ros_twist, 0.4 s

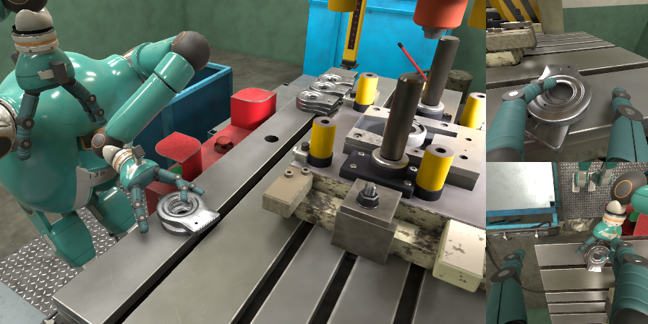R 370 -236 227, 0 0 -100, 0 100 0, 126, tips 0 -75 146, 12 74 147, -12 74 147. L 494 -116 28, 95 -15 -27, -18 -98 -10, 111, tips 0 80 144, 12 -24 147, -12 -74 147. Camera 939 -563 551, -43 71 -56, 85 52 1

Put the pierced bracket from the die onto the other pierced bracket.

right_twist: {linear: {x: 0.000, y: 0.000, z: 0.000}, angular: {x: 0.00, y: 0.00, z: 0.00}}
right_gripper: {position: 0.126}
right_thumb: {thumb_x: 0.000, thumb_y: 0.000, thumb_z: 0.000}
right_index: {index_x: 0.000, index_y: 0.000, index_z: 0.000}
right_middle: {middle_x: 0.000, middle_y: 0.000, middle_z: 0.000}
left_twist: {linear: {x: -0.002, y: 0.000, z: 0.001}, angular: {x: 0.00, y: 0.00, z: 0.00}}
left_gripper: {position: 0.110}
left_thumb: {thumb_x: 0.000, thumb_y: -0.023, thumb_z: 0.008}
left_index: {index_x: 0.000, index_y: -0.040, index_z: 0.002}
left_middle: {middle_x: 0.000, middle_y: 0.011, middle_z: 0.000}
